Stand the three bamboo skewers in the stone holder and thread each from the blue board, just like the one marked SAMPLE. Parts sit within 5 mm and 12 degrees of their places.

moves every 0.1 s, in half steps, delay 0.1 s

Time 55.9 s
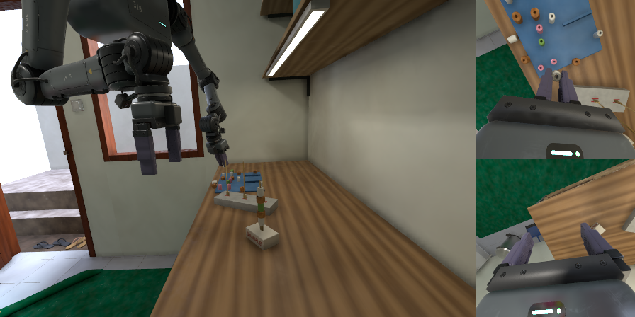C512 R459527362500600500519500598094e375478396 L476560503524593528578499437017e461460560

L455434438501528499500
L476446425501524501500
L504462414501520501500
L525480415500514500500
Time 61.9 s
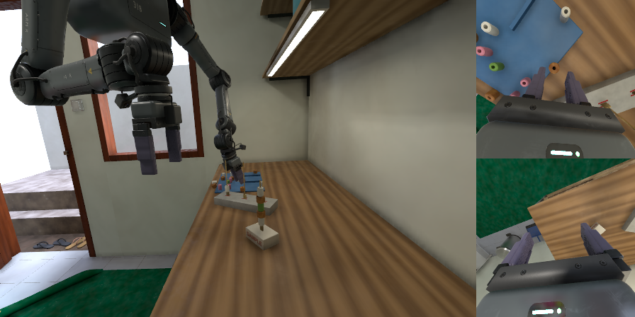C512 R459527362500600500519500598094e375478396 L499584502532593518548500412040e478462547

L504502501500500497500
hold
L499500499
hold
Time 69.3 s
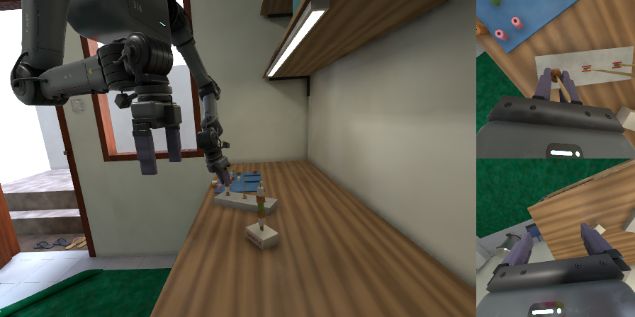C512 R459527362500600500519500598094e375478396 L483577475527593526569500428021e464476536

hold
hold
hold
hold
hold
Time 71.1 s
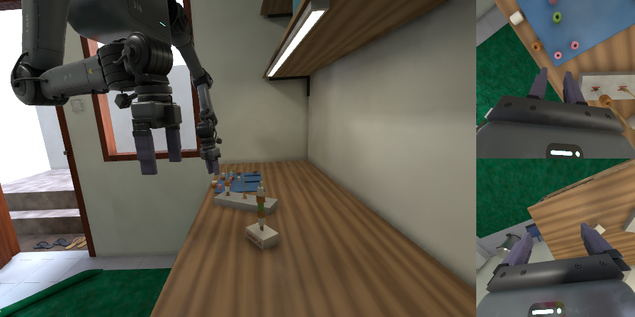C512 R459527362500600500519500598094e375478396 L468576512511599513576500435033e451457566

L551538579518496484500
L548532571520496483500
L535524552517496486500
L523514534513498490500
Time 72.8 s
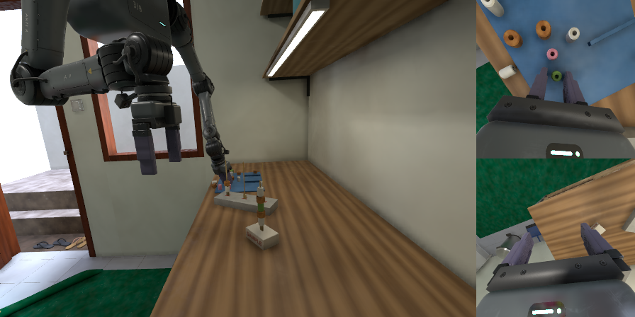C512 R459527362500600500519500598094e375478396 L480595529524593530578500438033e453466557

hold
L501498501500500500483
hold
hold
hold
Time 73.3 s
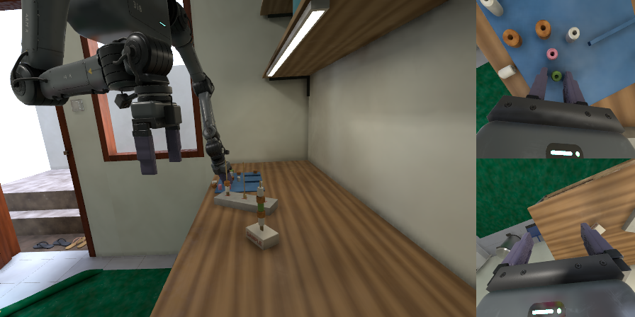C512 R459527362500600500519500598094e375478396 L480594529524593530578500438033e453466557

hold
hold
hold
hold
L500480497
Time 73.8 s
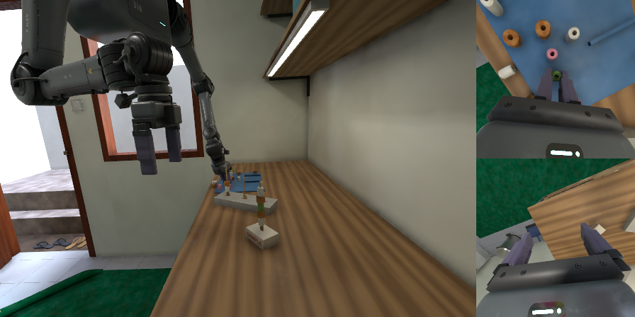C512 R459527362500600500519500598094e375478396 L480594529524593530578500438017e453466557

L499456490
L499438476
L498430456
L498426442
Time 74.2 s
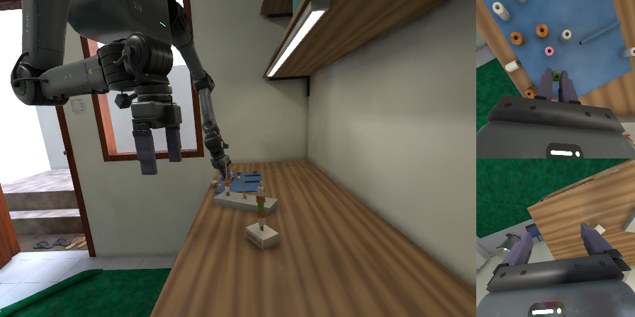C512 R459527362500600500519500598094e375478396 L480582523524593529578500438017e453461563

L498428434
L497430432
L498428431
L498428431
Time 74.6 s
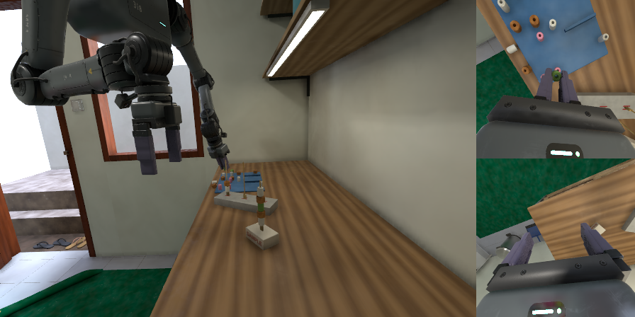C512 R459527362500600500519500598094e375478396 L479566509524593529578500438017e452460564

L498430428
L497430429
L497430429
L498438425
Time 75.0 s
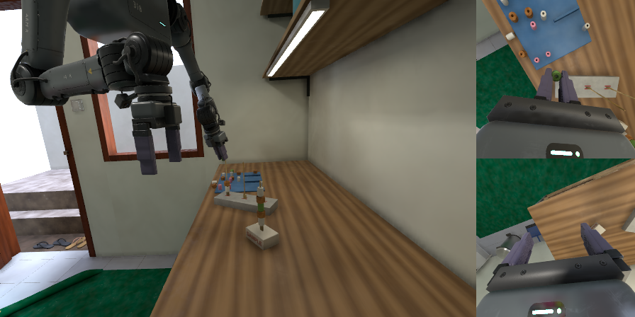C512 R459527362500600500519500598094e375478396 L479550493524593529578500438017e447466559

L500450418
L500474415
L498498419
L498510439
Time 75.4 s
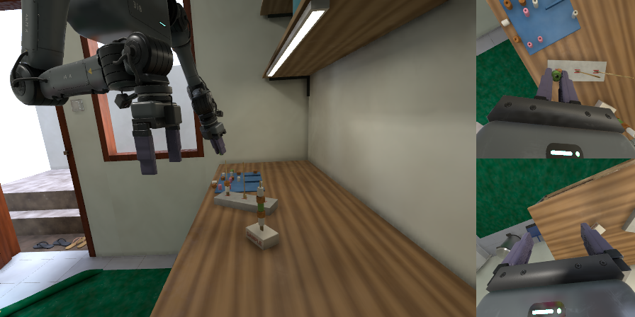C512 R459527362500600500519500598094e375478396 L479544475524593530578500438017e448475546

L498510462
L499506482
hold
hold
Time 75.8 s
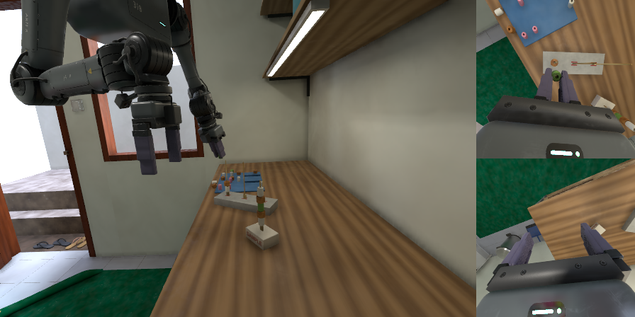C512 R459527362500600500519500598094e375478396 L479545470524592530578500438017e449478541

hold
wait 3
L507500507
L511500514
L516502518
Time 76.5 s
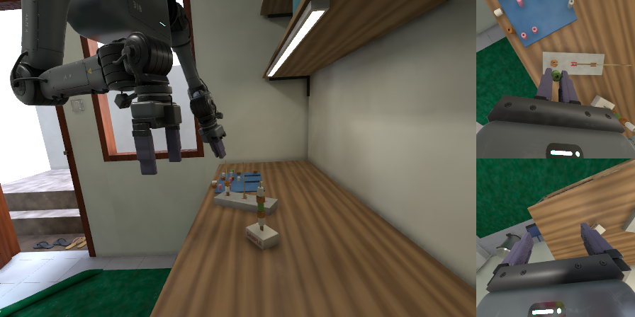C512 R459527362500600500519500598094e375478396 L480545472524593530578500438017e449477542

L516506518
L513506516
L507506510
L503510506
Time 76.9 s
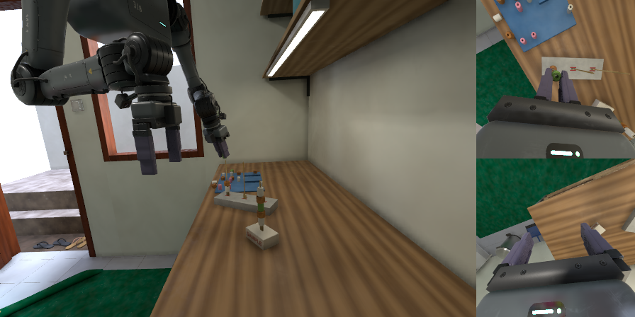C512 R459527362500600500519500598094e375478396 L483546475524593530578500438017e448476544

L500516503
L500520500
L500526500
L501538499
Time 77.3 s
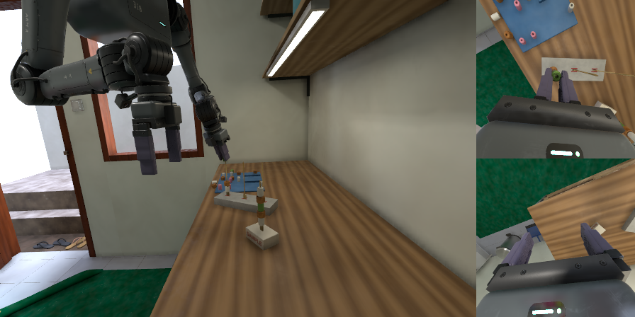C512 R459527362500600500519500598094e375478396 L483551475524592530578500438017e450476544

L500550500
L500564500
L500572500
L500562500
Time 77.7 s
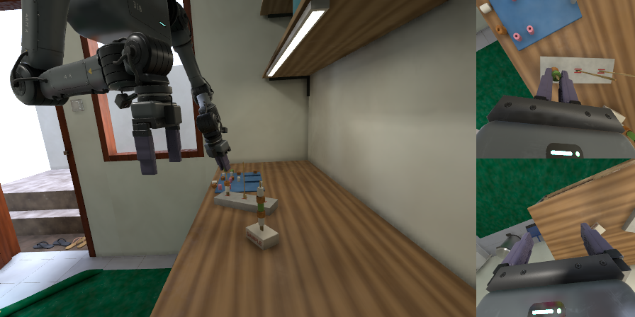C512 R459527362500600500519500598094e375478396 L483565475524592530578500438017e455477540

L500546500
L500528500
L500512500
L499504499
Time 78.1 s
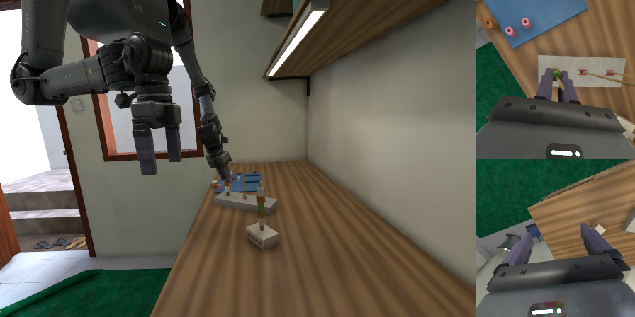C512 R459527362500600500519500598094e375478396 L483572475524592530578500438017e457477537

hold
hold
L500500500500500500512
hold
hold
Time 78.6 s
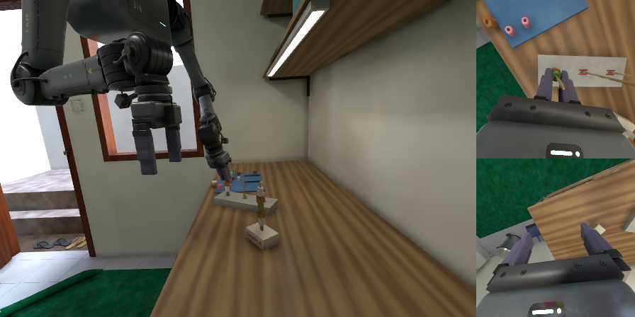C512 R459527362500600500519500598094e375478396 L483572475524593530578500438017e457477537

hold
hold
hold
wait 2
L490482490499500501511
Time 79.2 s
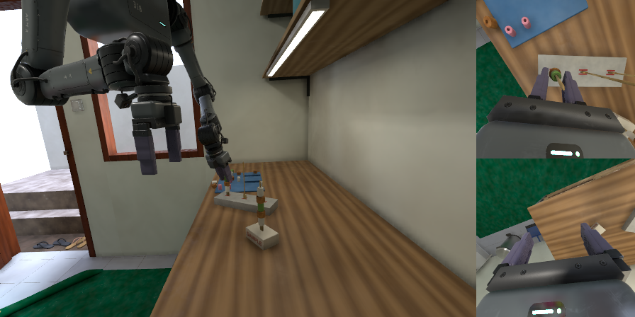C512 R459527362500600500519500598094e375478396 L483572475524593530578500438029e457477537

L484466484497500503500
L500462506490500507500
L526464537484500513500
L541474564483500514500
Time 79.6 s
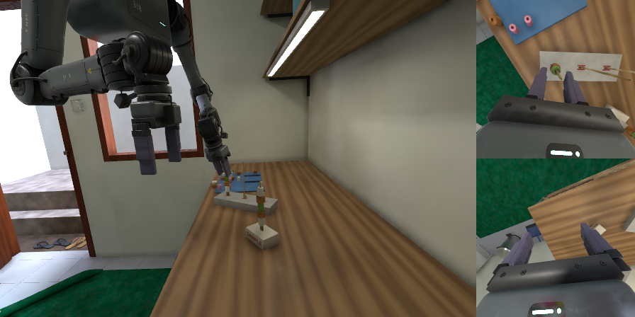C512 R459527362500600500519500598094e375478396 L484564477518596523578500438040e447477543

L545488571483502514500
L533502581486500511500
L510514592487498510500
L490524598490500507500
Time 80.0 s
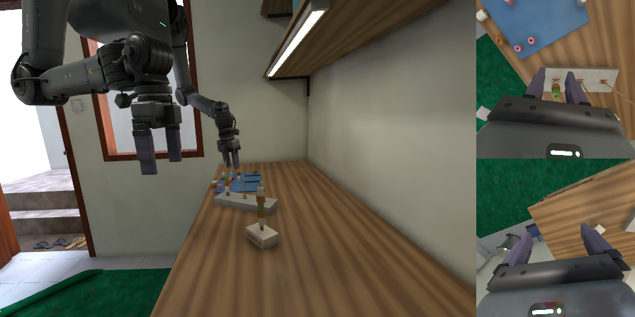C512 R459527362500600500519500598094e375478396 L489564494508599511578500437040e429475547

L476530592494500503500
L471534589
L466536591501500499500
L468534592506500494500
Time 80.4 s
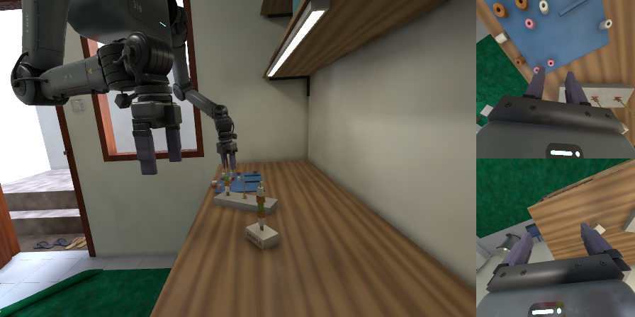C512 R459527362500600500519500598094e375478396 L483571515507599509578500437040e427466560

L471534592508500491500
L471534592513500490500
L471534592516500487500
L471532589517500486500
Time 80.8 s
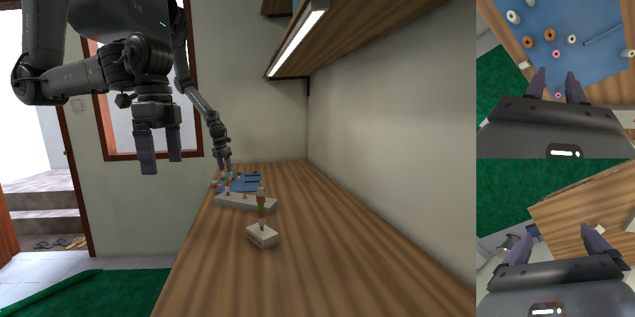C512 R459527362500600500519500598094e375478396 L476579536515597518578500437040e427457568

L472528585517500486500e489490506
L479522567514500489500
L485516544511500491500
L494508523
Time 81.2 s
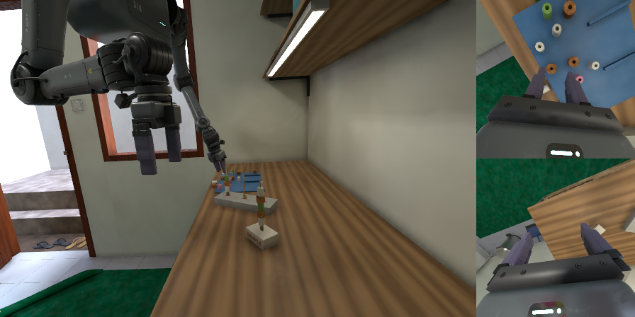C512 R459527362500600500519500598094e375477396 L472584551523593528578500437040e425456568

L497502508
hold
hold
hold
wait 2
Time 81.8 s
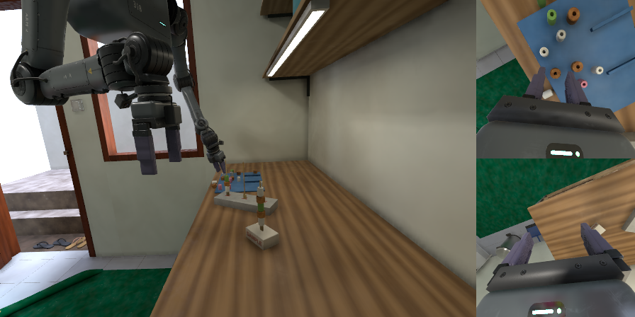C512 R459527362500600500519500598094e375477396 L471584552523593529578500437040e425456568

L501502499
hold
L501500499
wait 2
L500514500
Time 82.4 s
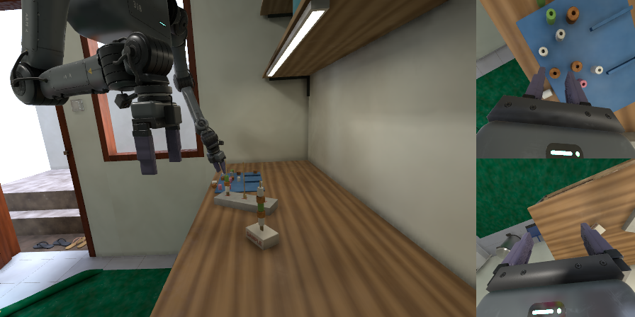C512 R459527362500600500519500598094e375477396 L471585551523593529578500437040e425456568

L501530499501500499500
L500534497
L499532499
L499528501
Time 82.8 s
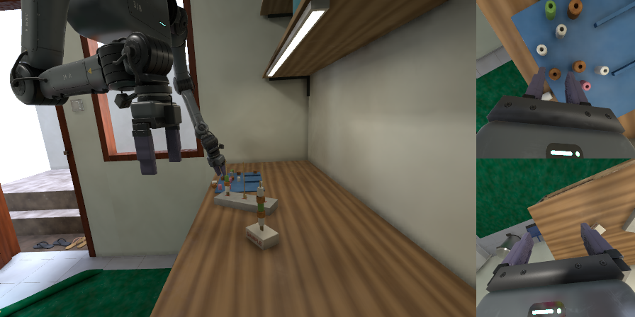C512 R459527362500600500519500598094e375477396 L472592551524593529578500437040e425461563

L500522500
hold
L500502500
L499500501500500500479
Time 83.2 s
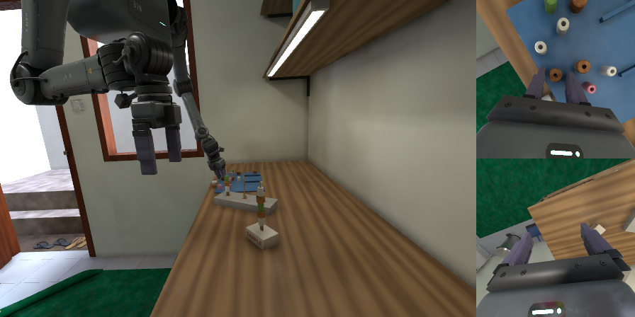C512 R459527362500600500519500598094e375477396 L472594551524593529578500437040e426464561

hold
hold
hold
hold
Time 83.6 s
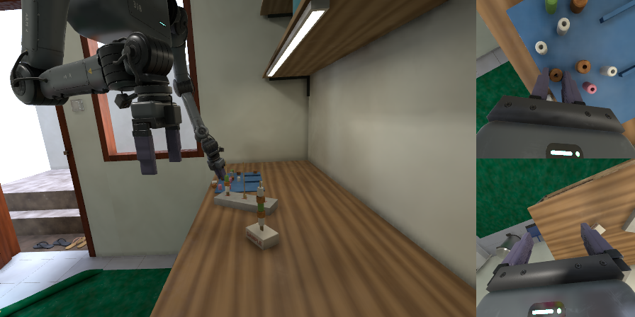C512 R459527362500600500519500598094e375477396 L471595551524593529578500437024e426464561

hold
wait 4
L501500501
hold
hold
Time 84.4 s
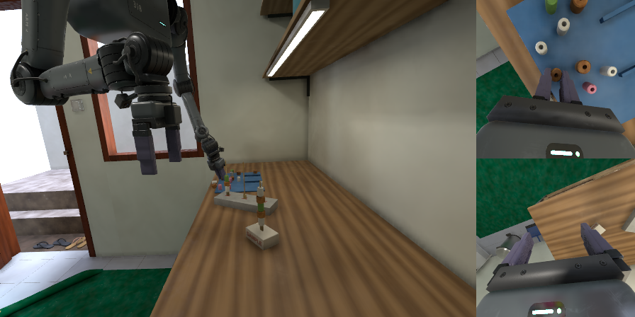C512 R459527362500600500519500598094e375477396 L472594552524593529578500437021e426463561

hold
L500478497
L501454490
L501436476500498500500
L504426456500496500500
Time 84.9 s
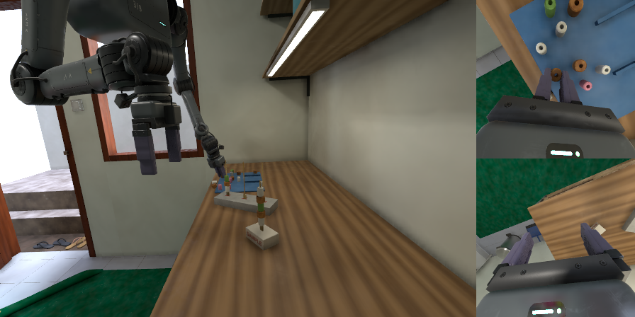C512 R459527362500600500519500598094e375477396 L472588550524593529578500437021e425458567

L507422442500496500500
L508424435500496500500
L507424434500496500500
L505424432500496500500
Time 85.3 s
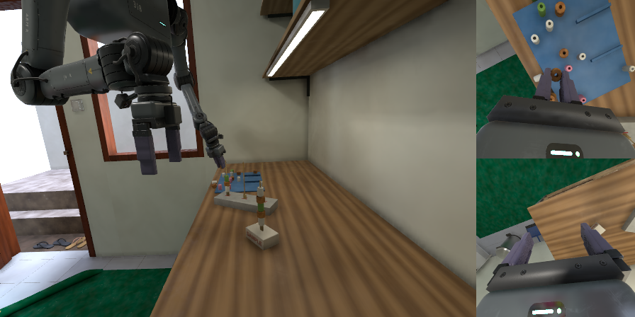C512 R459527362500600500519500598094e375477396 L473570537523593530580500440021e425453571

L508426432500496500500
L508426432500496500500
L507424431
L507428428500496500500
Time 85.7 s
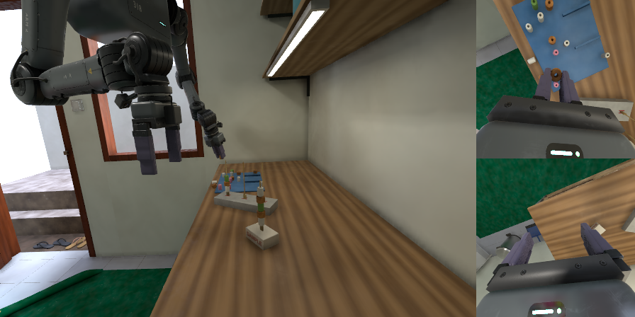C512 R459527362500600500519500598094e375477396 L474553522522593530581500442021e431452572

L510440419500496500500
L511454412500496500500
L511474407500496500500
L508490398501496501500
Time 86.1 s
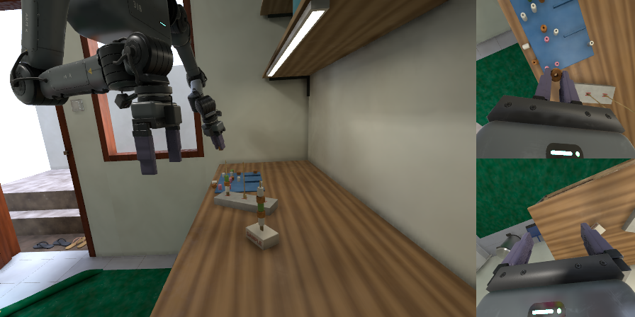C512 R459527362500600500519500598094e375477396 L476541504521593531583499444021e448458566

L508498395501496501500
L511502398500496500500
L508508407499496501500
L507512417499496501500
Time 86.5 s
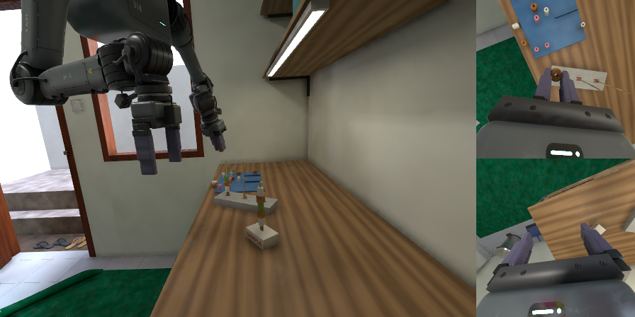C512 R459527362500600500519500598094e375477396 L478541482520593532584500447021e455472549

L507516439
L506518463
L500512486
hold
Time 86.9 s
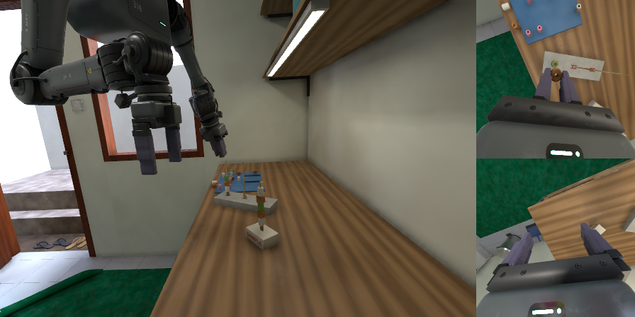C512 R459527362500600500519500598094e375477396 L479545470519593532585500448021e456477540

L500500500
hold
hold
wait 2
L504500507
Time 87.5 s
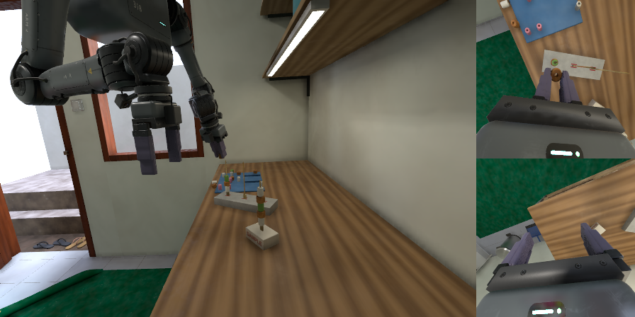C512 R459527362500600500519500598094e375477396 L479545470519593532585500448021e456476540

L509502514
L513504518
L511506520
L510506516
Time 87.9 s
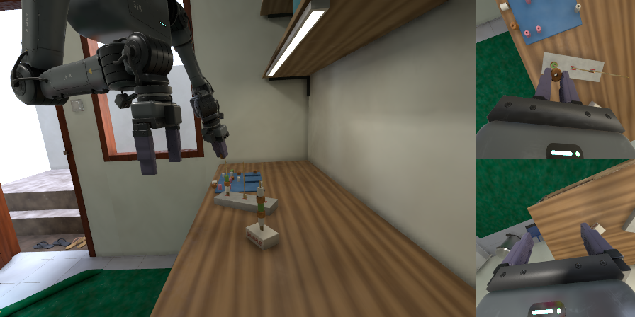C512 R459527362500600500519500598094e375477396 L481545473519593532585500448021e454476542

L509506511
L503510506
L500514503
L500520500
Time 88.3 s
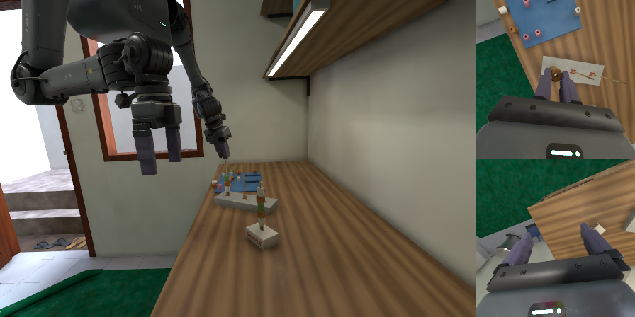C512 R459527362500600500519500598094e375477396 L483547475519593532585500448021e453475543

L501526499
L499538499
L500548500
L500548500
